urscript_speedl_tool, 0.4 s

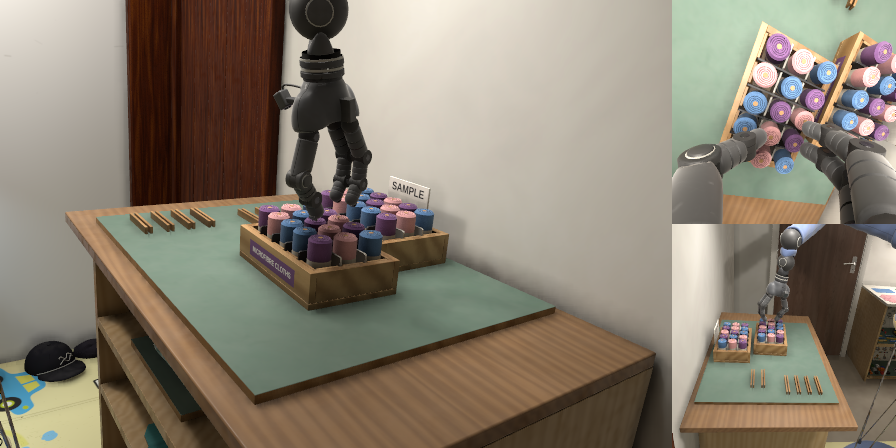R 7 198 820, 13 98 16, 61 -20 77, 44, tips 0 -34 177, 15 33 178, -15 33 178. Base. Camera 339, 2 28 96, 100 -8 0

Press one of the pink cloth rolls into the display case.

speedl(in_tool([-0.007, 0.013, -0.076, 0.13, -0.02, 0.07]), a=5)
rq_move(181)
set_thumb([0.000, 0.000, 0.000])
set_index([0.000, 0.000, 0.000])
set_middle([0.000, 0.000, 0.000])
set_base([0.000, 0.000, 0.000])
